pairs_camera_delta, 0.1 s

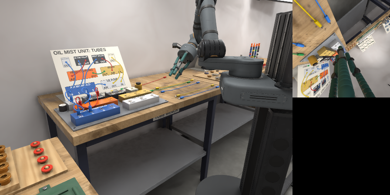R 153 -127 1055, -51 77 -38, 76 20 -62, 28. Base. Camera 1184, 0 -94 -33

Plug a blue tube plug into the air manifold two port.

position x=+24 y=+17 z=+13 rotation rx=-5.6 ry=+7.2 rz=-1.0
